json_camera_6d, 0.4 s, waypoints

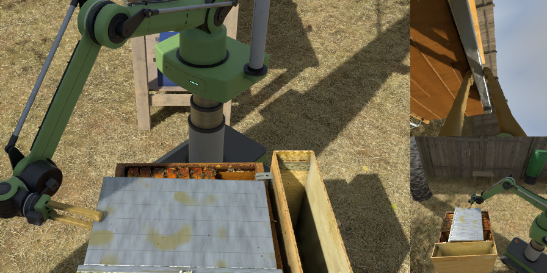R -270 213 1156, 97 19 -17, 4 -77 -64, 24. Camera 1733, 2 -77 -64
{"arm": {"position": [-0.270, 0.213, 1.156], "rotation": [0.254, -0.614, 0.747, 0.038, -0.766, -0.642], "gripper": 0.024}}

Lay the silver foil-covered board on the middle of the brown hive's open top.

{"arm": {"position": [-0.271, 0.213, 1.155], "rotation": [0.255, -0.614, 0.747, 0.039, -0.765, -0.643], "gripper": 0.046}}
